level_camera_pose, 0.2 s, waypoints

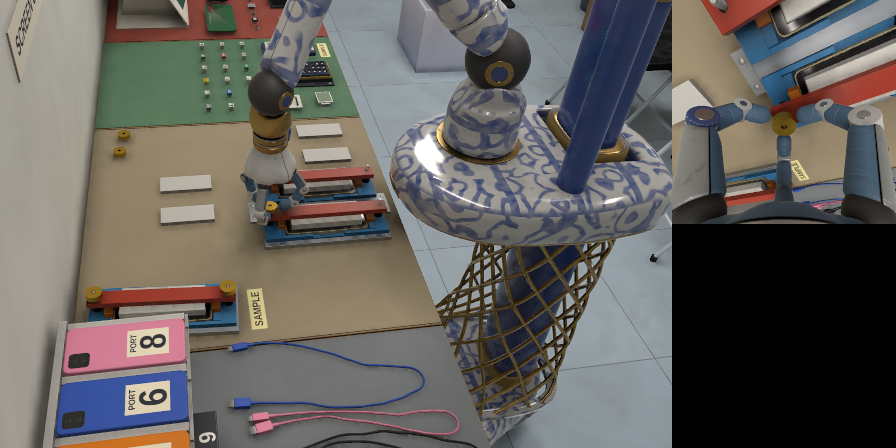R -66 842 987, 0 100 0, 73 0 -68, 33, tips 0 -25 132, 21 12 133, -21 12 132. Base. Camera 892, 4 66 75, 100 -7 0
R484711497500600500573500432033t500500500i500500500m500500500 B500500500

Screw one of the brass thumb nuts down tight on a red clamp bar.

R484711497500600499597500476033
